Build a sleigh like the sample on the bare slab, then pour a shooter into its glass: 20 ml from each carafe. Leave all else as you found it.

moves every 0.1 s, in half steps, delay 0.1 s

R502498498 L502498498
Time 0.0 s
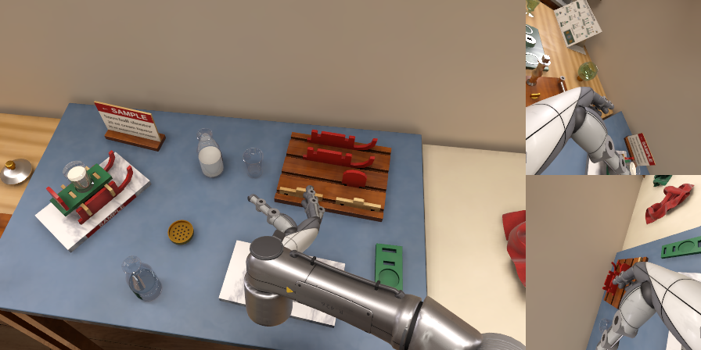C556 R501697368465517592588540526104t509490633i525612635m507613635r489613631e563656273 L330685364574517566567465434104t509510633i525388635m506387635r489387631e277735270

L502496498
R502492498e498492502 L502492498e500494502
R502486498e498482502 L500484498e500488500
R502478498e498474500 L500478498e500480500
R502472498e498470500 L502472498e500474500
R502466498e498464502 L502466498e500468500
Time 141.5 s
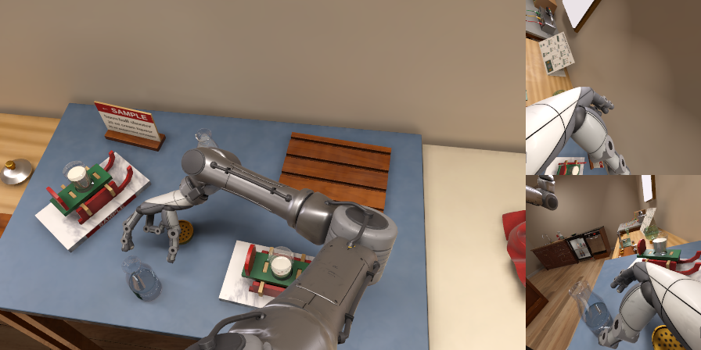C556 R430724353474563427406500533082t511502634i526600635m507600635r489543571e530670327 L330585364574517566567465434104t509510633i525388635m506387635r489387631e277635270

R504498498
hold
hold
R496512482t500502500i500499500m500499500
R493524465t501505500i500495500m500495500
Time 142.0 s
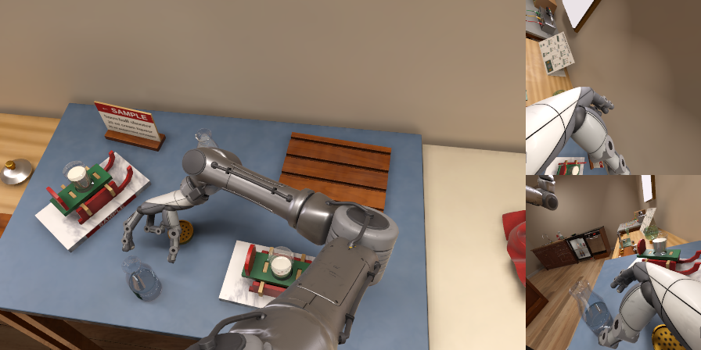C556 R430724353474563427406500533082t511502634i526600635m507600635r489543571e530670327 L330585364574517566567465434104t509510633i525388635m506387635r489387631e277635270

R490532455t501505500
R490530457t501505500i500495500m500495500
R488530461t501505500i500495500m500495500
R491526467t501505500i500495500m500495500
R496516478t501505500i500495500m500495500
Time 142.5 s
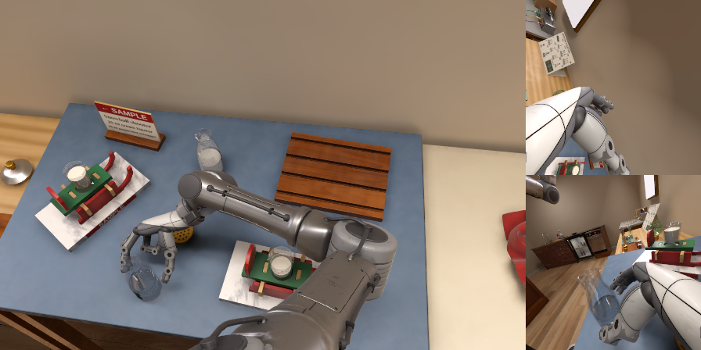C556 R427732344474563427406500533069t512508634i526593635m507593635r489543571e530675323 L330585364574517566567465434104t509510633i525388635m506387635r489387631e277635270

R499506490t501505500i500495500m500495500
Rt501505500i500495500m500495500
Rt501504500i500495500m500495500
Rt501504500i500495500m500495500
Rt500499500i500499500m501500500
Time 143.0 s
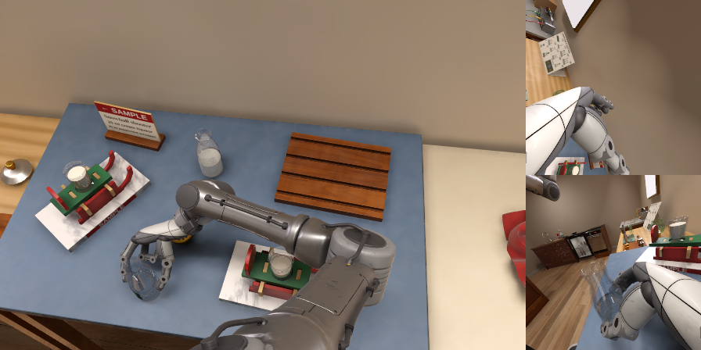C556 R426734341474563427406500533055t513515634i526586635m507586635r489543571e530676321 L330585364574517566567465434104t509510633i525388635m506387635r489387631e277634270

Rt500508500i499497500m500497499r500500499
Rt501517498i499493499m500493498r500500497
Rt502525496i499489498m499489497
Rt501523496r500500497
Rt502523495i499487498m500487497r500500497
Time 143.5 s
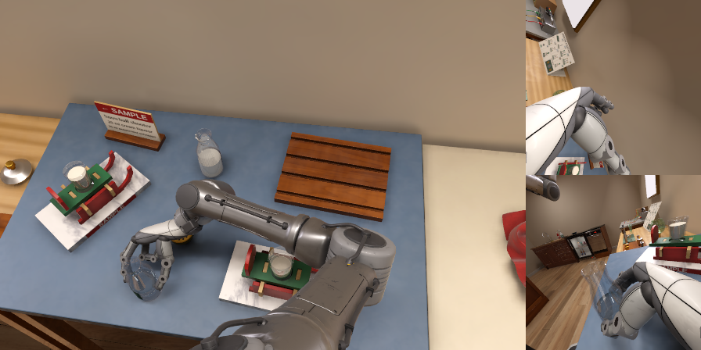C556 R426734341474563427406500533051t513517634i526584635m507585635r489543569e530676321 L330585364574517566567465434104t509510633i525388635m506387635r489387631e277634270

R502494498t501523495r500500497
R506474499t501523495r500500497
R514452503504500502500t501523496r500501497
R539442512515500505500t501524496r500501497
R568442521527500505500t501524496r500501497e567454487
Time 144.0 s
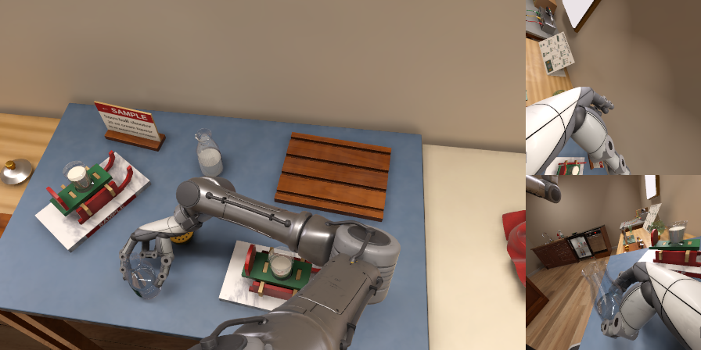C556 R427730342474564428406500534051t513517634i526583635m507584635r489544565e532674322 L330585364574517566567465434104t509510633i525388635m506387635r489387631e277634270

R589442527533500507500t501524496i499489499r500501497e578448478
R595444529537500508500t501524495e577448470
R595450531537498508500t501524495r500501499
R595454531537498506500t501524495i499489498r500502499
R597458531537500506500t501524495
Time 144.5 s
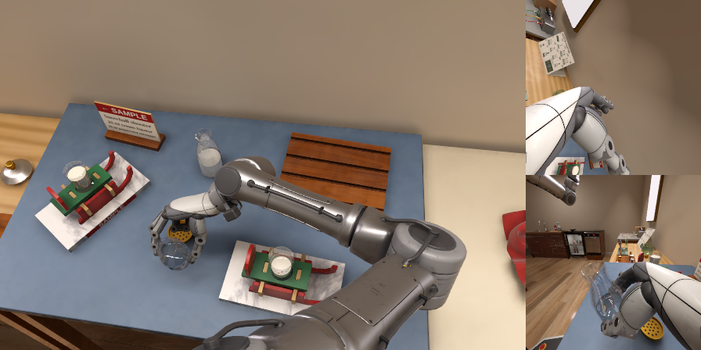C556 R448716350470581449406484531051t513517634i526583636m507584635r489545561e552662314 L330585364574517566567465434104t509510633i525388635m506387635r489387631e277635270

R597464529537500508500t501524495
R597470529537500508500t501524495
R595476529537500506500t501524495
R595484529537500506500t501524495
R595492529537498506500t501524495e528486453
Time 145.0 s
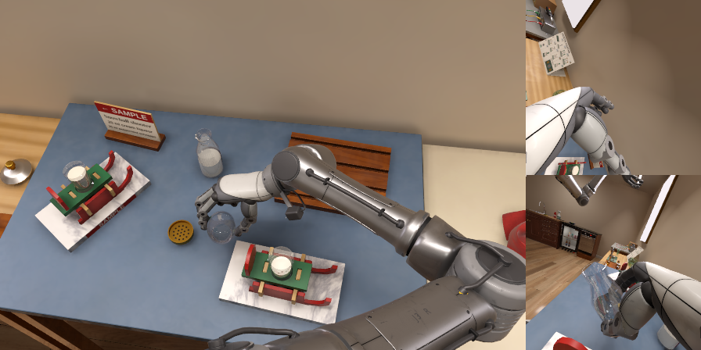C556 R472708359464591479408469523050t513517634i526583635m507584635r489547560e567652300 L330585364574517566566465434104t509510633i525388635m506387635r489387631e277635270

R591500527537498506500t501524495e520494456
R583504526535500507500t501524495e514504456
R557512512533500507500t501524495e506516461
R530518499529500505500t502524495
R509516491522500504500t502524495
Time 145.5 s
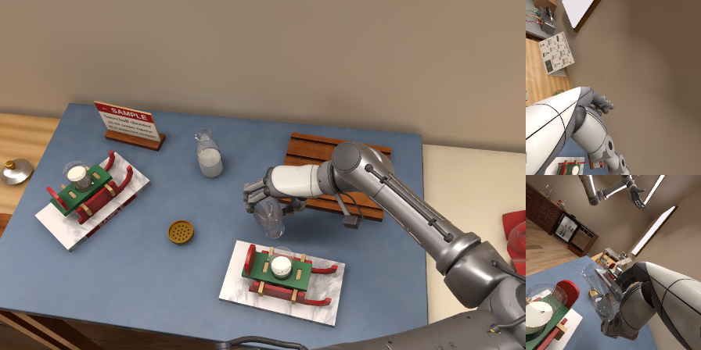C556 R494709367458590509410458511050t513517634i526583635m507584635r489547560e573651287 L330585364574517566567465434104t509510633i525388635m506387635r489387631e277635270

R503510490520500502500t502524495
R501502490518500502500t502525495i498487498m499487497
R501500490514500503500t502525495
R501498494508500501500t502525495
Rt502525495
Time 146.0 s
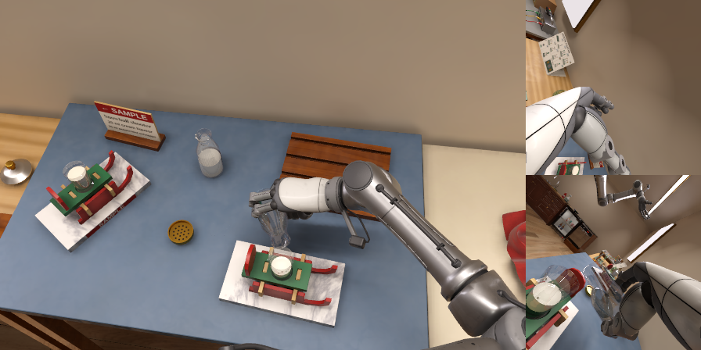C556 R495711366456586524411454503050t513517634i526583635m507584635r489547560e573655279 L330585364574517566567465434104t509510633i525388635m506387635r489387631e277635270

Rt502525495
Rt502525495
Rt502525495
Rt502525495
R500496496t502525495
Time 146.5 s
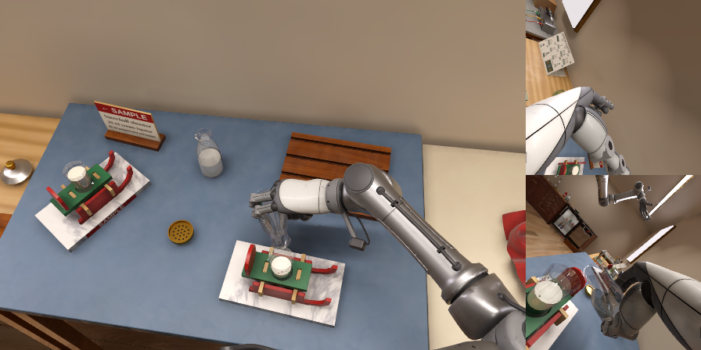C556 R495712366456586525411454503050t513517634i526583635m506584635r489547560e573656279 L330585364574517566567465434104t509510633i525388635m506387635r489387631e277635270

R498496496t502525495
Rt502525495
Rt502525495
Rt502525495
Rt502525495
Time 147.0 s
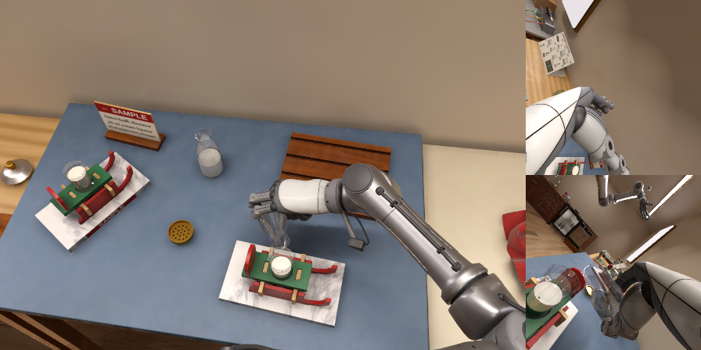C556 R495712366456586525411454503050t513517634i526583635m506584635r489547560e573655279 L330585364574517566567465434104t509510633i525388635m506387635r489387631e277635270

R500500498t502525495
R498508498t502525495
R496508496504500502500t502525495
R499500492512500503500t502525495
R501490490518500502500t502525495
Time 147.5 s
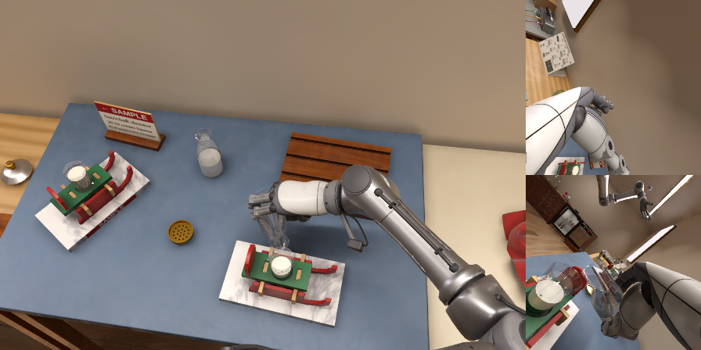C556 R494713366455586526412453502050t513517634i526583635m506584635r489547560e572657279 L330585364574517566567465434104t509510633i525388635m506387635r489387631e277635270

R501488492520500502500t502525495
R501488494520500504500t502525495
R500490496518500504500t502525495
R500488496518500504500t502525495
R500488496518500504500t502525495
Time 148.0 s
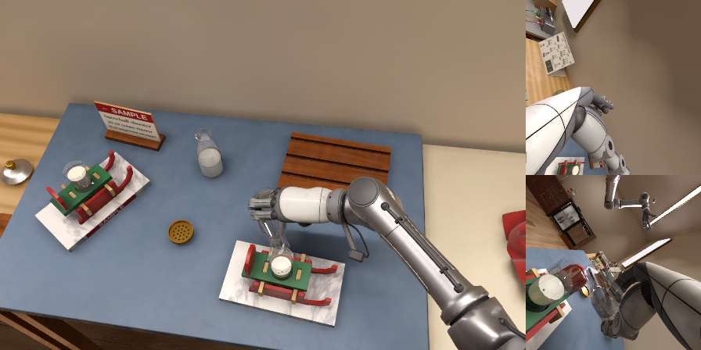C556 R495711365453579540413451494050t513517634i526583635m506584635r489547560e571660272 L330585364574517566567465434104t509510633i525388635m506387635r489387631e277635270

R501492494514500503500t502525495e496510484
R502494496508500501500t502525495e499504494
R502498498498500500500t502525495e501496508
R500504500488500499500t502525495e504488520
R500506502482500496500t502525495
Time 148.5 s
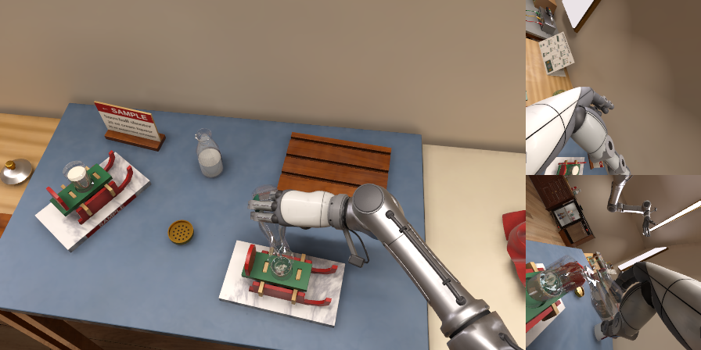C556 R495709365452574548414450489050t513517634i526583635m506584635r489547560e571663268 L330585364574517566567465434104t509510633i525388635m506387635r489387631e277635270

R500506502480500496500t502525495
R500504500483500496500t502525495
Rt502525495
Rt502525495
Rt502525495
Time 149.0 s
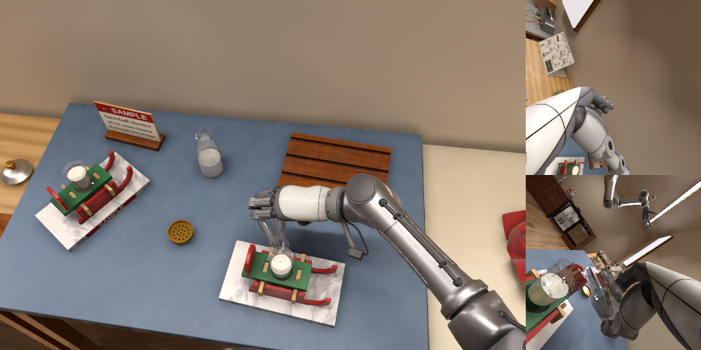C556 R494712366454581536412452497050t513517634i526583635m506584635r489547560e572659274 L330585364574517566567465434104t509510633i525388635m506387635r489387631e277635270

Rt502525495
Rt502525495
R500494498504500502500t502525495
R502492496510500503500t502525495
R501490494514500503500t502525495
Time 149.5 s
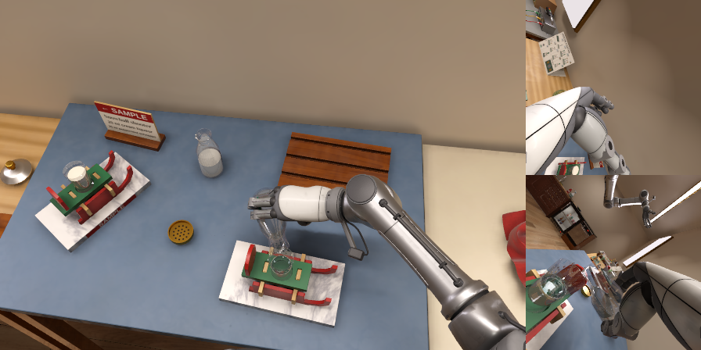C556 R494711366454581537413452496050t513517634i526583635m506584635r489547560e572659274 L330585364574517566567465434104t509510633i525388635m506387635r489387631e277635270

R501492494516500502500t502525495
R500490496516500502500t502525495
R499490494514500503500t502525495
R500490496510500503500t502525495
Rt502525495
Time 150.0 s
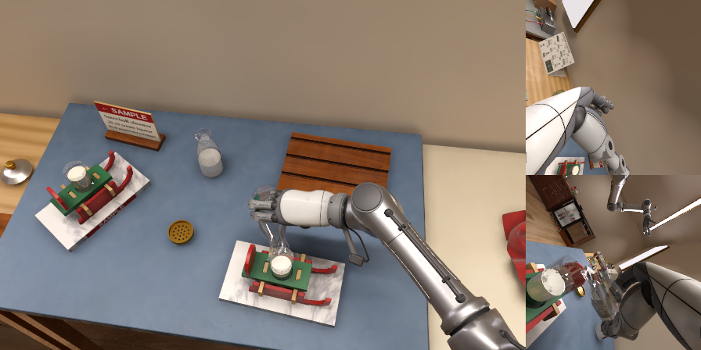C556 R495709365452574547414451490050t513517634i526583635m506584635r489547560e571662268 L330585364574517566567465434104t509510633i525388635m506387635r489387631e277635270

R500500500496500500500t502525495
R500504500490500497500t502525495
R500506500484500498500t502525495
R500506500484500498500t502525495
R502502500488500497500t502525495
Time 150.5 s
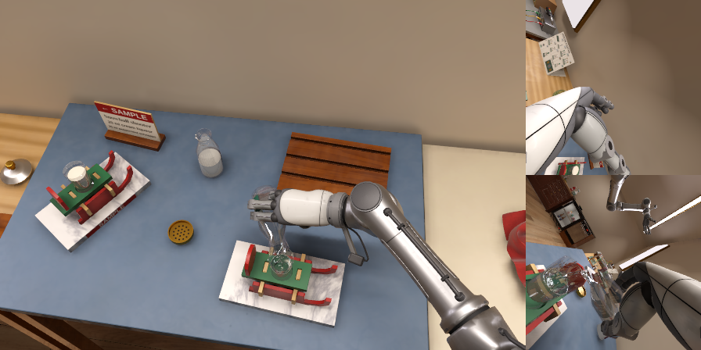C556 R494710365452576544413451492050t513517634i526583635m506584635r489547560e571662270 L330585364574517566567465434104t509510633i525388635m506387635r489387631e277635270

Rt502525495
Rt502525495
Rt502525495
Rt502525495
Rt502525495
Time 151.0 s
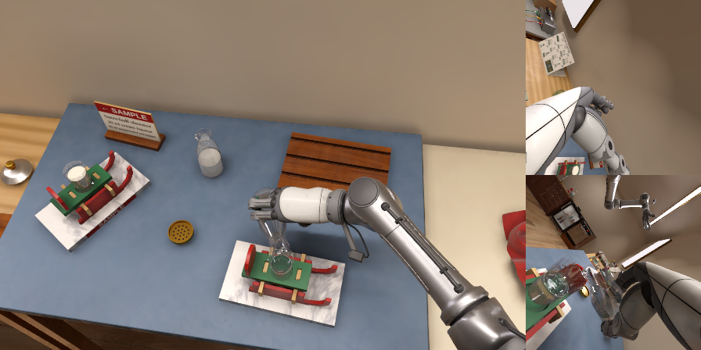C556 R495711365453579539413451495050t513517634i526583635m506584635r489547560e572660272 L330585364574517566567465434104t509510633i525388635m506387635r489387631e277635270

Rt502525495
Rt502525495
Rt502525495
Rt502525495
Rt502525495
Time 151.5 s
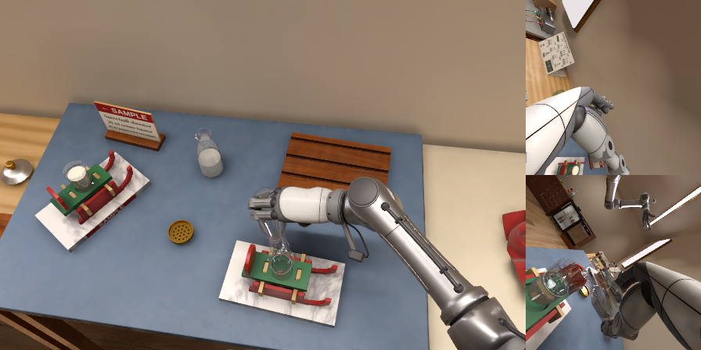C556 R495711366453579539413451495050t513517634i526583635m506584635r489547560e572660272 L330585364574517566567465434104t509510633i525388635m506387635r489387631e277635270

Rt502525495
Rt502525495
Rt502525495
R500494498506500501500t502525495
R500490496514500503500t502525495e497508488
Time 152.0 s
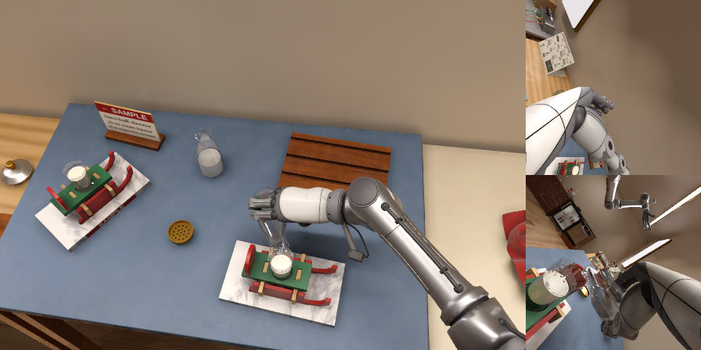C556 R495711366453579539413451495050t513517634i526583635m506584635r489547560e572660272 L330585364574517566567465434104t509510633i525388635m506387635r489387631e277635270

R501488494518500504500t502525495e496512480
R501488492518500504500t502525495
R501490494514500503500t502525495
Rt502525495
Rt502525495
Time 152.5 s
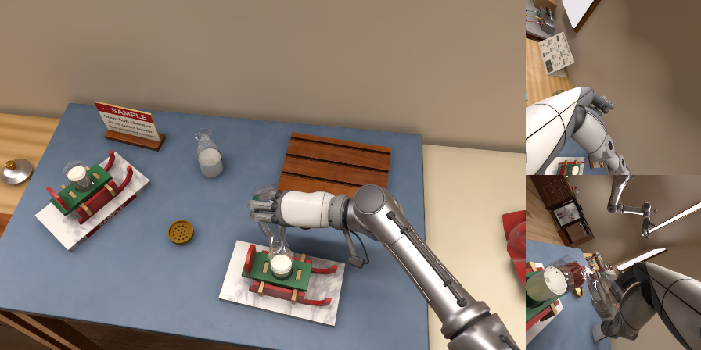C556 R495709365451572550414450488050t513517634i526583635m506584635r489547560e571663267 L330585364574517566567465434104t509510633i525388635m506387635r489387631e277635270

Rt502525495
R500500500496500498500t502525495
R500504500488500497500t502525495
R500506500484500498500t502525495
R500506500484500498500t502525495
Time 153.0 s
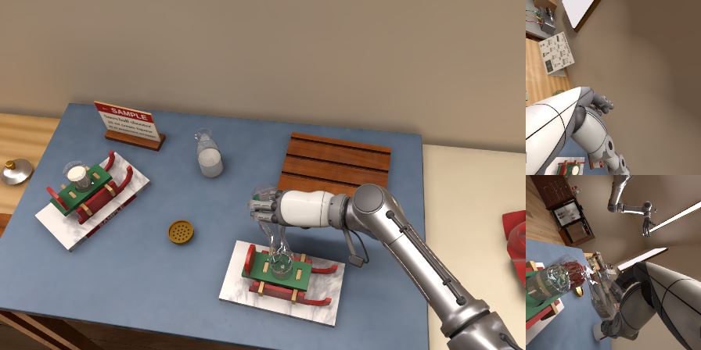C556 R495709366452574547414451490050t513517634i526583635m506584635r489547560e571662268 L330585364574517566567465434104t509510633i525388635m506387635r489387631e277635270

R500502500488500497500t502525495
Rt502525495
Rt502525495
Rt502525495
Rt502525495
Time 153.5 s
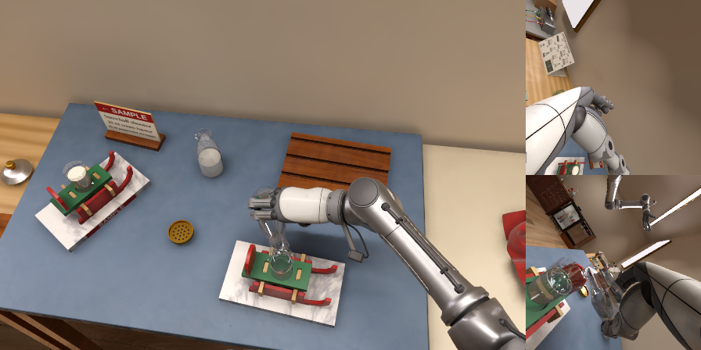C556 R495711366453579540413451494050t513517634i526583635m506584635r489547560e572660272 L330585364574517566567465434104t509510633i525388635m506387635r489387631e277635270

Rt502525495
R500496498506500501500t502525495
R502492496510500503500t502525495
R501490494512500503500t502525495
R501492494514500503500t502525495
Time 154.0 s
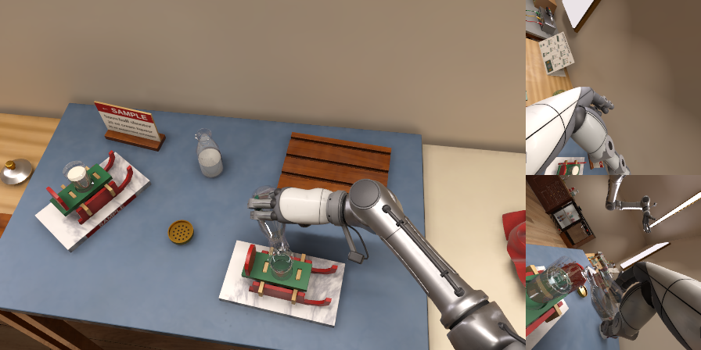C556 R494710366452577543413451492050t513517634i526583635m506584635r489547560e571661270 L330585364574517566567465434104t509510633i525388635m506387635r489387631e277635270

Rt502525495
R500496496t502525495
R500500500494500499500t502525495
R500504502484500498500t502525495
R500504500486500497500t502525495e509480525
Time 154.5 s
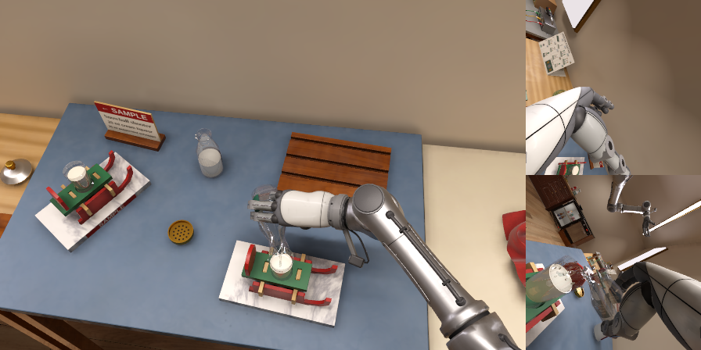C556 R494709365452573548414450489050t513517634i526583635m506584635r489547560e571663268 L330585364574517566567465434104t509510633i525388635m506387635r489387631e277635270

Rt502525495
R502498496t502525495
R502496496500500500500t502525495
Rt502525495
R500498498t502525495
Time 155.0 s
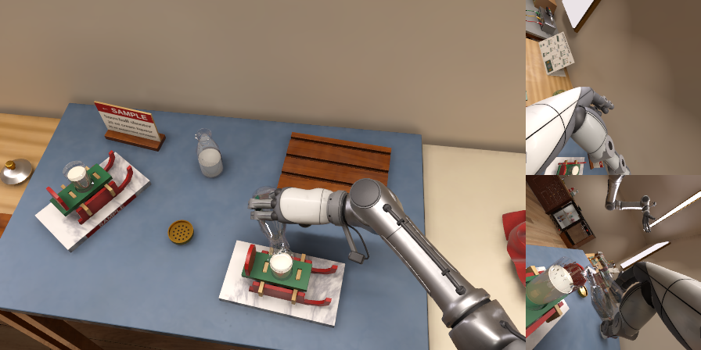C556 R495710366453577542413451493050t513517634i526583635m506584635r489547560e572660271 L330585364574517566567465434104t509510633i525388635m506387635r489387631e277635270

Rt502525495
Rt502525495
Rt502525495
Rt502525495
Rt502525495
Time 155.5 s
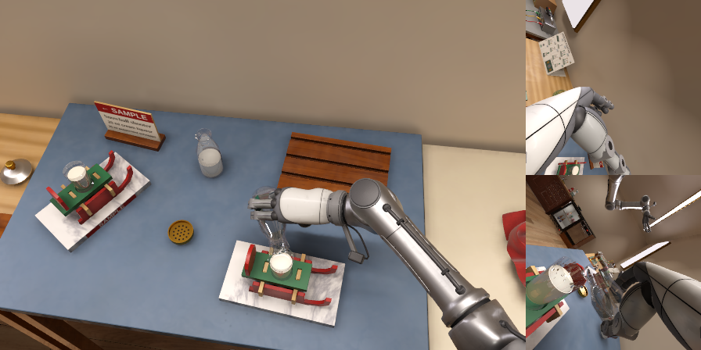C556 R495710366453578542413451493050t513517634i526583635m506584635r489547560e572660271 L330585364574517566567465434104t509510633i525388635m506387635r489387631e277635270

Rt502525495
Rt502525495
Rt502525495
Rt502525495
Rt502525495
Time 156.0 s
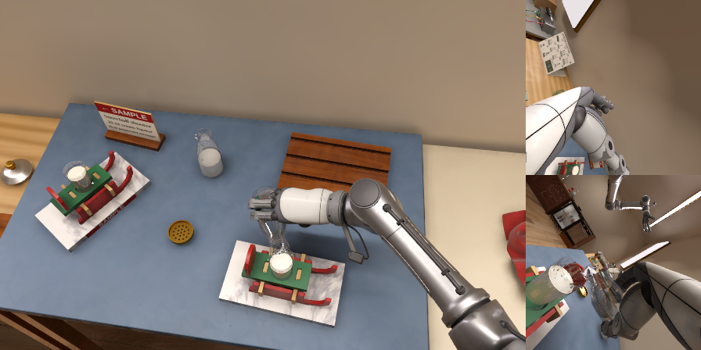C556 R495710366453578542413451493050t513517634i526583635m506584635r489547560e572660271 L330585364574517566567465434104t509510633i525388635m506387635r489387631e277635270

Rt502525495
Rt502525495
R500498498496500498500t502525495
R500500502488500497500t502525495
R498500504480500496500t502525495
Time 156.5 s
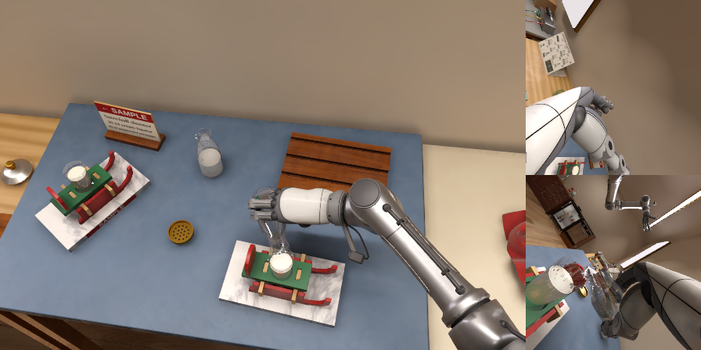C556 R495711366453578541413451494050t513517634i526583635m506584635r489547560e572660272 L330585364574517566567465434104t509510633i525388635m506387635r489387631e277635270

R498502504476500496500t502525495
R501502506475500494500t502525495
R501504506473500495500t502525495
R501496506473500495500t502525495
R499484506471500495500t502525495
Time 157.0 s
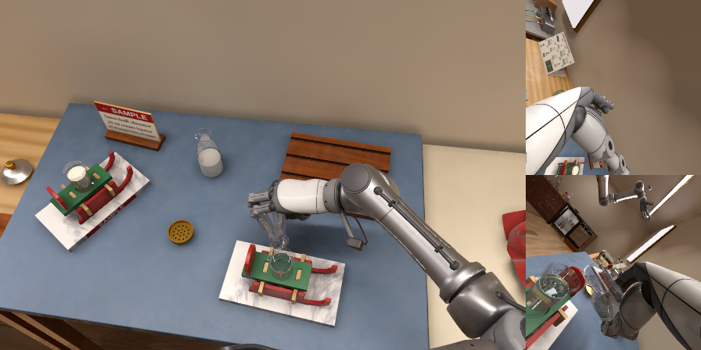C556 R494712367456587523411454504050t513517634i526583635m506584635r489547560e572655281 L330585364574517566567465434104t509510633i525388635m506387635r489387631e277635270

R482476500469500493500t502525495
R455476490465500493500t502525495e495470553
R432480479463500494500t502525495
R415486470463500494500t502525495
R406496467463500492500t502525495
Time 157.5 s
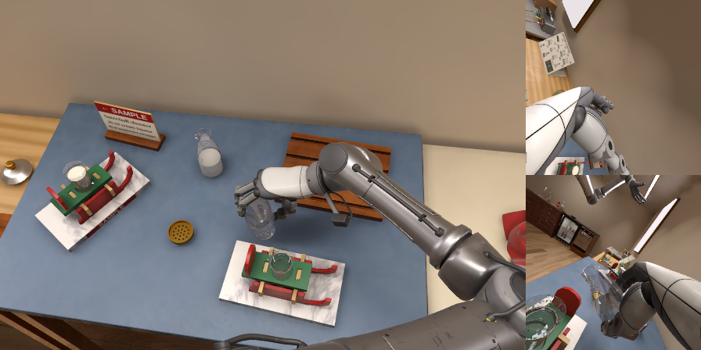C556 R486709365461592497409462516050t513517634i525583635m506584635r489547560e571649293 L330585364574517566567465434104t509510633i525388635m506387635r489387631e277634270

R404504467463500494500t502525495
R406514467463502494500t502525495
R408522467463502494500t502525495e452530559
R408526467463500494500t502525495e445534558
R408532467463500494500t502525495e437542554
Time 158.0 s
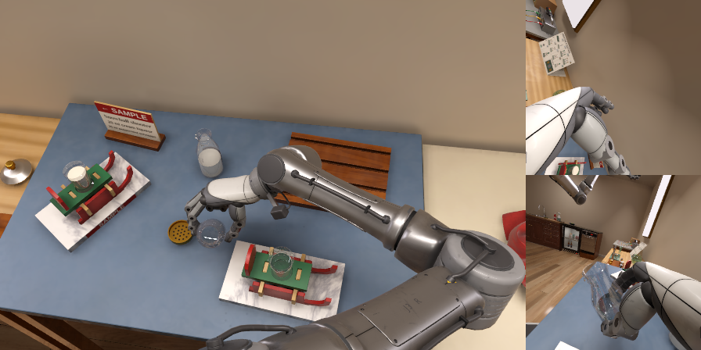C556 R462711355467588466407476527050t513517634i525583635m506584635r489547560e562654307 L330585364574517566567465434104t509510633i525388635m506387635r489387631e277634270

R406536465463500494500t502525495e430548549
R406540465463500494500t502525495e426548545
R408544467463500494500t502525495e420548542
R410546467465502493500t502525495e415550536
R425548471471502495500t502525495e424546524
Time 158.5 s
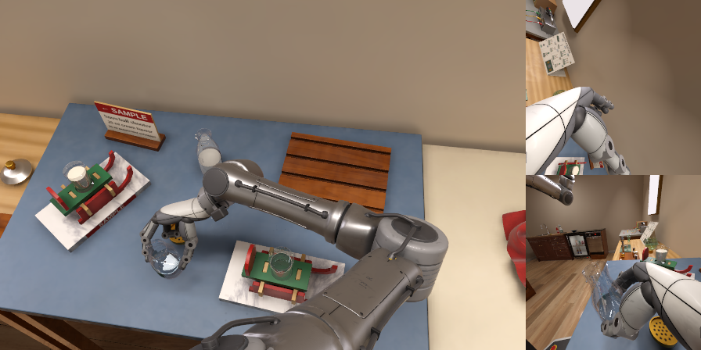C556 R438721346473573437406492532050t513517634i525583635m506584635r489547560e544666320 L330585364574517566567465434104t509510633i525388635m506387635r489387631e277634270

R450548479482500498500t502525495e441538512
R475544488492500499500t502525495
R493534495t502525495
R502520498500502500500t502525495
Rt502525495
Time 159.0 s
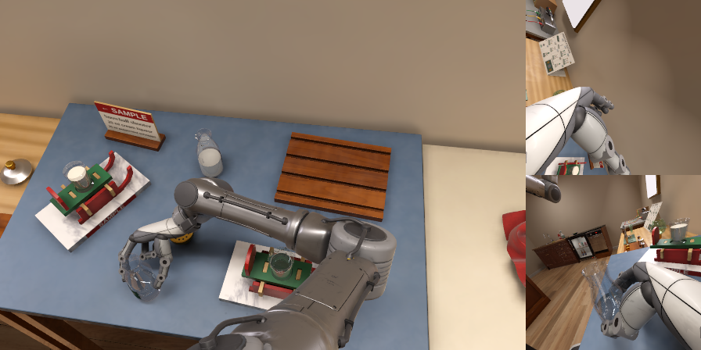C556 R425733341475562426406500533050t513517634i525583635m506584635r489547560e530675323 L330585364574517566567465434104t509510633i525388635m506387635r489387631e277634270

Rt502525495
Rt502525495
Rt502525495
Rt502525495
Rt502525495
